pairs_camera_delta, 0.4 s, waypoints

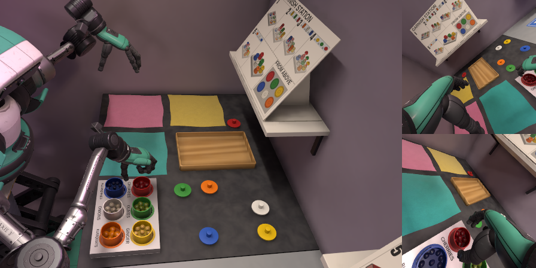R -210 128 1084, -10 76 64, 80 -32 51, 64, tips 15 8 125, 23 88 126, 6 86 125, -10 40 66, -21 39 59. L -273 -218 1097, -10 76 64, -99 1 -16, 96, tips 15 12 123, 21 -106 124, 4 -106 125, -13 -107 122, -28 -104 102. Base. Camera 1694, 10 -77 -64

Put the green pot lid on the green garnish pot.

R: position x=+81 y=+3 z=+20 rotation rx=-0.8 ry=+4.6 rz=+3.6 grip=-10 thumb thumb_x=+0 thumb_y=+6 thumb_z=+0 index index_x=+0 index_y=-5 index_z=+0 middle middle_x=+0 middle_y=-7 middle_z=+0 ring ring_x=+0 ring_y=+0 ring_z=-1 little little_x=+0 little_y=+0 little_z=+0 | L: position x=+0 y=+0 z=+0 | base forward=+0 left=+0 turn_left=+0.0
